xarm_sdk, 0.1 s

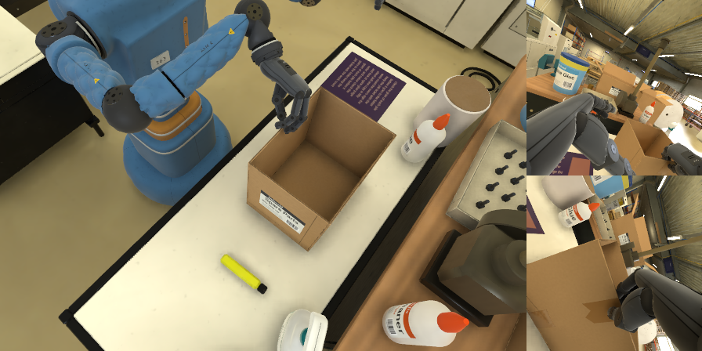R 644 -78 216, 29 -50 -82, 95 23 19, 0, tips 17 44 121, 24 58 125, 6 57 126, -12 40 115. L 577 229 340, 26 -88 -41, -97 -24 -10, 96, tips 17 13 122, 29 -106 124, 6 -107 125, -18 -107 121. Camera 840 -447 817, -23 36 -90, 77 64 6
right.set_servo_cartesian([643.7, -77.9, 216.2, 166.7, 33.1, 96.2])
right.set_gripper_position(0)
right.move_thumb(16.8, 43.8, 120.9)
right.move_index(24.4, 57.8, 125.2)
right.move_middle(5.6, 56.5, 126.2)
right.move_ring(-12.1, 40.5, 115.1)
left.set_servo_cartesian([576.6, 228.8, 339.9, -166.2, -65.1, -88.8])
left.set_gripper_position(850)
left.move_thumb(16.8, 12.6, 122.0)
left.move_index(29.1, -105.9, 123.5)
left.move_middle(5.6, -106.9, 124.6)
left.move_ring(-18.0, -107.0, 121.0)

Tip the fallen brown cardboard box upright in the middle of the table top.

right.set_servo_cartesian([642.0, -78.3, 214.0, 167.0, 32.5, 96.6])
right.set_gripper_position(4)
right.move_thumb(21.2, 69.8, 106.8)
right.move_index(22.4, 35.2, 115.1)
right.move_middle(5.6, 41.5, 118.2)
right.move_ring(-13.1, 48.5, 120.1)
left.set_servo_cartesian([574.4, 229.0, 341.9, -165.6, -65.0, -89.3])
